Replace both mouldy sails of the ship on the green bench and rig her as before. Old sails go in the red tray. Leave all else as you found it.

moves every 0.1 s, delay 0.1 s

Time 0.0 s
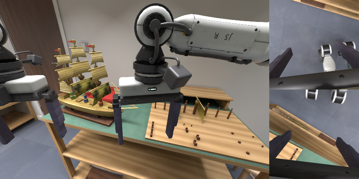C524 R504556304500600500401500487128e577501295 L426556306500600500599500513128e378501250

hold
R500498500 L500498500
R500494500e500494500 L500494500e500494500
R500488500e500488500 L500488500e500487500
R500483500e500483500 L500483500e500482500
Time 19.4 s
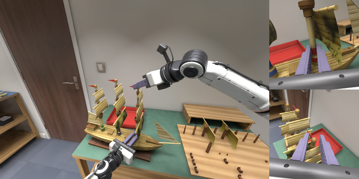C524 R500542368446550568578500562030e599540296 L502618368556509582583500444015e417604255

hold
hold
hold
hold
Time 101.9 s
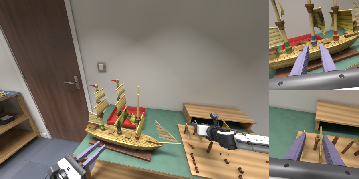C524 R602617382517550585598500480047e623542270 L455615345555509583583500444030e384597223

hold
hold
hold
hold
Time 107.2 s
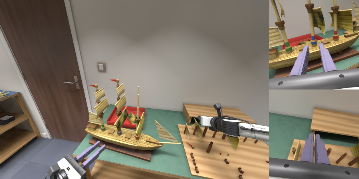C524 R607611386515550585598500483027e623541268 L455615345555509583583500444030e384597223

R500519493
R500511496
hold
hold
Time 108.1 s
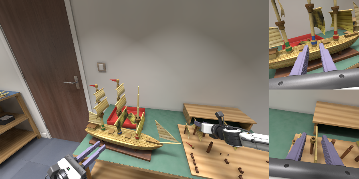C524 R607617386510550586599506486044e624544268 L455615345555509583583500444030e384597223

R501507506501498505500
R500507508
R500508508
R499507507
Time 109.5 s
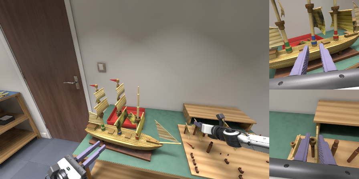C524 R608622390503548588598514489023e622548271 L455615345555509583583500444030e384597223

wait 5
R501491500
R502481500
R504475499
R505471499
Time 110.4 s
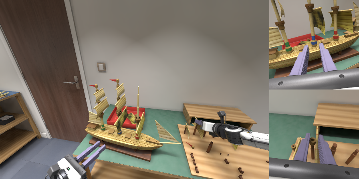C524 R608617390503548588598514489023e623546270 L455615345555509583583500444030e384597223

R505469499
R503467499
R498460498500501500500e506489487
R492454496e506492486
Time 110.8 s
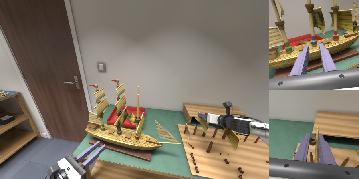C524 R610599390504548588598514488023e626538264 L455615345555509583583500444030e384597223

R479456493500501499500
R468460492
R462463492499501499500
R459466491499502498500
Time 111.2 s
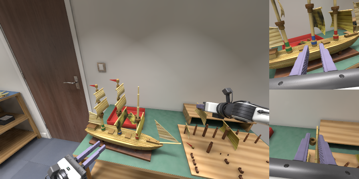C524 R599583387506548587598513487023e627536261 L455615345555509583583500444030e384598223

R458468491500503498500
R458468491500503499500
R458469490499503498500
R457469490499503498500e482477523
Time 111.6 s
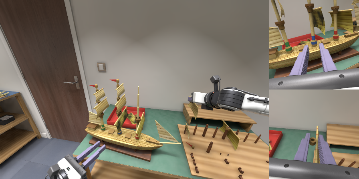C524 R578567382511549586598510482023e622529269 L455615345555509583583500444030e384598223

R457470491499503498500e478473524
R457471491499503498500
R456472490499503498500
R456472490499503498500
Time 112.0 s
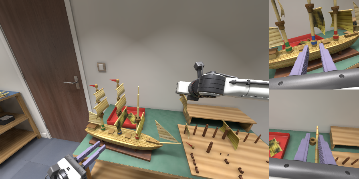C524 R561555379516550585597507478023e614520278 L455615345555509583583500444030e384597223

R455472490500502498500
R455472490500502498500e461473518
R455473491500503499500e457473516
R454474491499502499500e455476514
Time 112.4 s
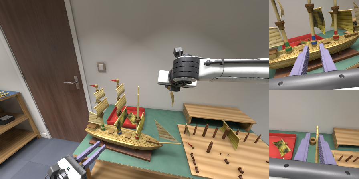C524 R541542374521550584596504474023e598508288 L455615345555509583583500444030e384597223

R452478491499502499500e454480512
R451480491500501499500e451479507
R450487491501501499500e450482504
R451493492e452489504
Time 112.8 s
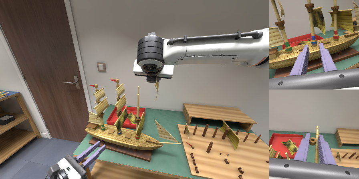C524 R519533371525550583596502471023e577498293 L455615345555509583583500444030e384598223

R460499495500500500500
R472503497
R486503499
hold
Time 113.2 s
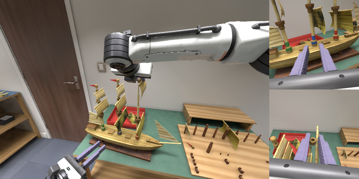C524 R503533369525550583595501470023e559496295 L455615345555509583583500444030e384597223

hold
hold
R500507499500501500500
R501514498500502500500
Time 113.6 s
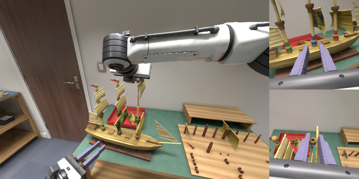C524 R503533369525550583595502470023e559496295 L455615345555509583583500444030e384597223

R501516498
R500517499
R500519500
R500522500
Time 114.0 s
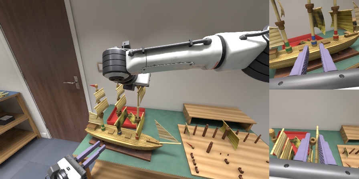C523 R503541368526550583595502469023e559498297 L455615345555509583583500444030e384597223

R500523500
R500525500
R499531500e496511506
R500538500e495513507
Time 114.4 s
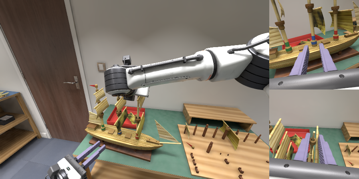C524 R503552368526550583595502469023e558503299 L455615345555509583583500444030e384597223

R500534500
R500527500500500501500
R500517500
R500508500
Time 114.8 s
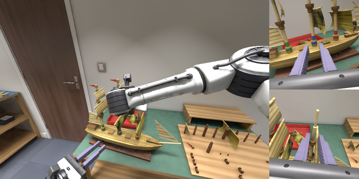C524 R503566368526550583595502469023e556508302 L455615345555509583583500444030e384597223

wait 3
R500500500
R500500500500500500516
hold
hold
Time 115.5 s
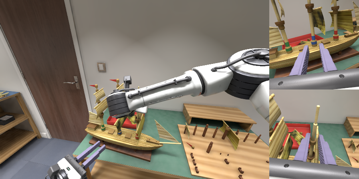C524 R503567368526550583595503469023e556509303 L455615345555509583583500444030e384598223

hold
hold
hold
R500499498
R497491491
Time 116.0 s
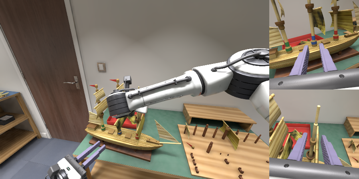C524 R503567368526550583595503469039e556509303 L455615345555509583583500444030e384598223

R496481482
R498477476
R505479475
R520488479
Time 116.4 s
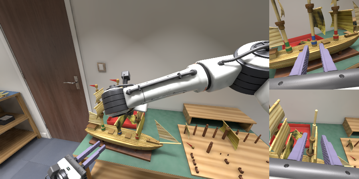C523 R502560361526550583595503469039e557505301 L455615345555509583583500444030e384598223

R534497485500499499500
R543508494e541498493
R547517502499499500500
R545523508499499500500
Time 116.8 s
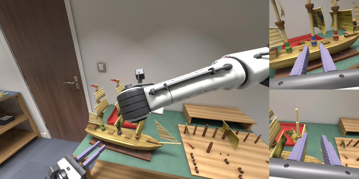C523 R515558354525549583595502470039e570502298 L455615345555509583583500444030e384598223

R544526512500498499500
R542528515500498499500
R540529516
R539530517500498499500
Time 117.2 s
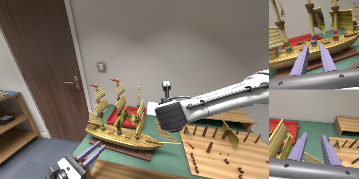C524 R535569359523550584596502473039e590510294 L455615345555509583583500444030e384597223

R538531518
R537532518500498500500e533530486
R537532518499498500500e533537484
R537532518500498500500e529532482
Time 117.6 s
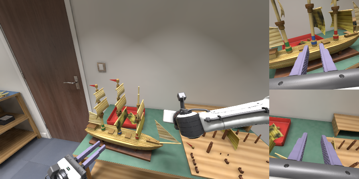C524 R552583366521550584597501476039e605521289 L455615345555509583583500444030e384597223

R535532519500498499500e523529483
R534534519500498499500e517523486
R534534520e511518490
R534534519500499500500e509519491
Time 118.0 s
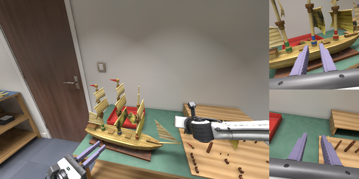C524 R568598375519550584598500479039e614534281 L455615345555509583583500444030e384597223

R533535519500498500500e507518494
R531535519e501514498
R528534517
R522528514
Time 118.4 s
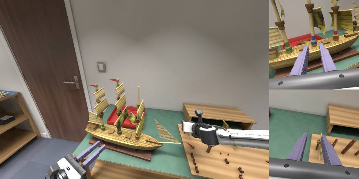C523 R585615384517550585598499480039e616543280 L455614345555509583583500444030e383597223

R515520510
R507510505
hold
hold
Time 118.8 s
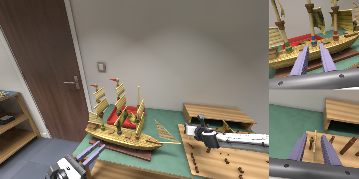C524 R591623387517550585598500481039e615545280 L455614345555509583583500444030e383597223

hold
R500500500
R500501501
R501506506
R501511510
R501511510
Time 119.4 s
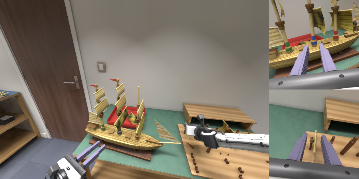C523 R591624389517550585598500480039e614546282 L455614345555509583583500444030e383597223

R501509509
R501508508
R501506507
R501504503
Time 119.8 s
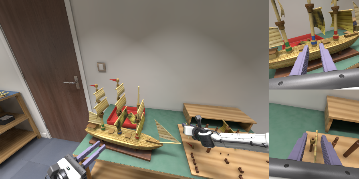C523 R592628393517550585598500480039e611549285 L455614345555509583583500444030e383597223

R501501501
hold
hold
R500500500500501500461
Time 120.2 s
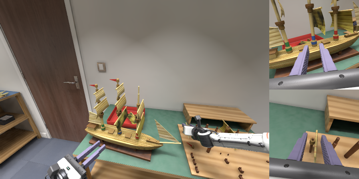C524 R592629394517550585598500480039e610549285 L455614345555509583583500444030e383597223

hold
R499500500
hold
hold
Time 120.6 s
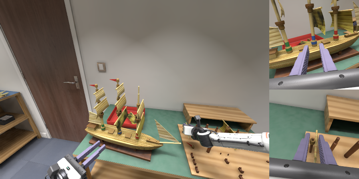C524 R592629394518550585598500480020e610549286 L455614345555509583583500444030e383597223

hold
R500498500
R500485500
R500471500
R501461500
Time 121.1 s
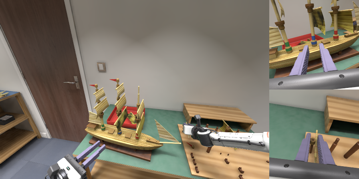C524 R592627394518550585598500480020e611548285 L455614345555509583583500444030e383597223

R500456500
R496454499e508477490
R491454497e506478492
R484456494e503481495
